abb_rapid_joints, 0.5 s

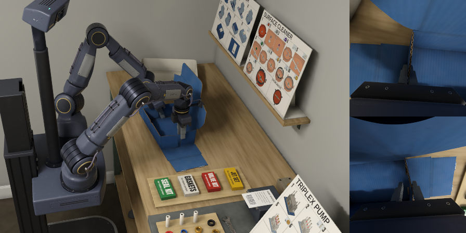R joints -20 44 7 78 -25 67 31, 524 -38 928, 3 0 -100, 10 -99 0, 24. L joints -27 29 -28 111 -22 24 25, 500 206 878, 35 3 -94, 10 -99 0, 2. Torso joints 459. Base. Camera -1 -1622 2102, 25 80 -54, 96 -27 4
T_ROB_R: MoveAbsJ [-19.7,44.0,6.7,78.3,-25.5,67.1,30.6], vmax, fine, tool0;
T_ROB_R: g_MoveTo 24.3;
T_ROB_L: MoveAbsJ [-27.2,29.5,-28.5,111.0,-21.8,24.1,25.2], vmax, fine, tool0;
T_ROB_L: g_MoveTo 2.4;
Set_torso [459.1];
Set_base [0.0,0.0,0.0];

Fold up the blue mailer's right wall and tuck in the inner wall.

T_ROB_R: MoveAbsJ [-11.5,36.4,5.9,78.8,-24.0,71.8,19.2], vmax, fine, tool0;
T_ROB_R: g_MoveTo 0.3;
T_ROB_L: MoveAbsJ [-27.1,30.3,-28.8,111.4,-21.9,22.8,25.6], vmax, fine, tool0;
T_ROB_L: g_MoveTo 0.0;
Set_base [-0.1,-0.1,0.0];
